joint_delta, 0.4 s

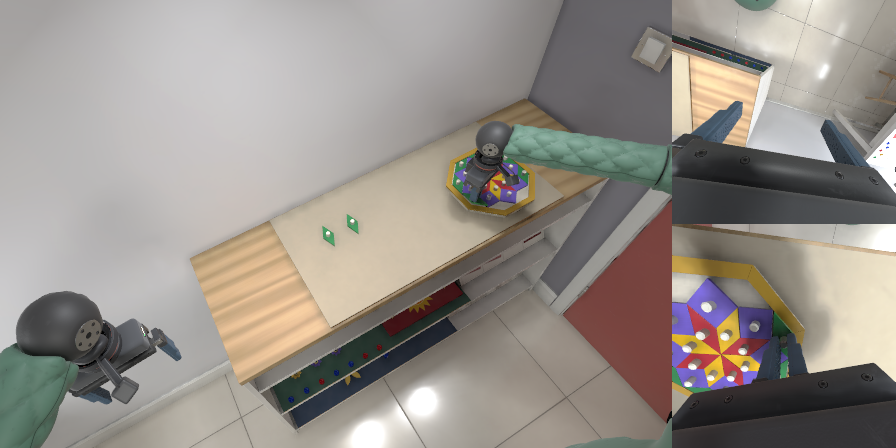R joints 42 66 -54 102 73 -84 16, 700 -495 51, -1 4 -100, -24 97 4, 11. L joints 82 72 -75 122 91 -97 49, 626 396 324, 0 0 -100, 0 100 0, 110. Torso joints 801. Base. Camera 264 186 990, 51 -26 -82, -55 -83 -8

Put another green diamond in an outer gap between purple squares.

R494499503488515510487489
